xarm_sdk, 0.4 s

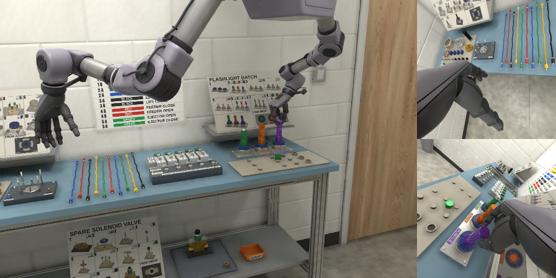R 297 -551 1008, -1 0 -100, 50 86 -1, 12, tips 14 27 124, 22 66 125, 5 44 67, -11 40 59, -27 38 54. L 492 451 1140, -37 -5 -93, -93 -7 37, 96, tips 15 12 123, 26 -105 124, 5 -106 125, -16 -106 122, -40 -102 103. Base. Camera -441 945 1402, 60 -75 -28, -79 -61 -3
right.set_servo_cartesian([297.5, -551.0, 1007.9, -179.4, -0.6, 149.7])
right.set_gripper_position(109)
right.move_thumb(14.0, 27.2, 123.9)
right.move_index(22.1, 65.6, 125.1)
right.move_middle(5.0, 43.5, 67.0)
right.move_ring(-11.4, 39.9, 59.4)
right.move_little(-27.2, 37.7, 54.2)
left.set_servo_cartesian([491.5, 451.1, 1140.3, 158.3, -1.1, -85.1])
left.set_gripper_position(850)
left.move_thumb(15.0, 12.0, 123.1)
left.move_index(25.9, -105.4, 124.4)
left.move_middle(5.0, -106.2, 125.3)
left.move_ring(-16.1, -106.3, 121.7)
left.move_little(-39.7, -102.0, 103.2)
base.move(0.0, 0.0, 0.0)

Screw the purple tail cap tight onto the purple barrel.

right.set_servo_cartesian([293.9, -553.4, 1007.4, -179.9, 0.0, 109.1])
right.set_gripper_position(0)
right.move_thumb(16.9, 36.8, 121.9)
right.move_index(21.2, 55.4, 122.1)
right.move_middle(5.0, 43.5, 63.5)
right.move_ring(-11.4, 41.0, 57.3)
right.move_little(-27.2, 38.8, 52.4)
left.set_servo_cartesian([491.6, 451.1, 1140.4, 158.3, -1.0, -85.1])
base.move(0.0, 0.1, 0.0)
